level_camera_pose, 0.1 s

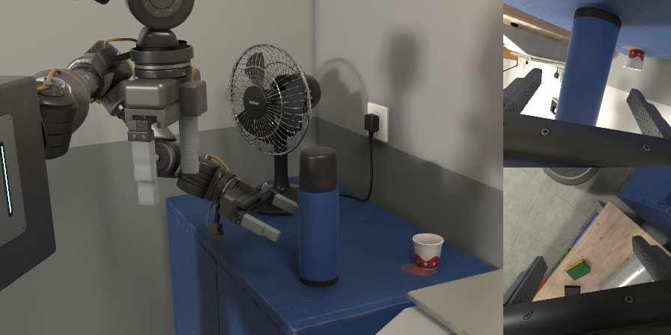R -102 243 780, 0 100 0, 30 0 96, 110. L 53 482 1237, 82 33 -47, 49 0 87, 110. Camera 1487, -1 29 96, 100 3 0
R474561445500600500530500596110 L513621559582533453549500587110

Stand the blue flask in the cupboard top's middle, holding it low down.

L514621559583531453549500587110
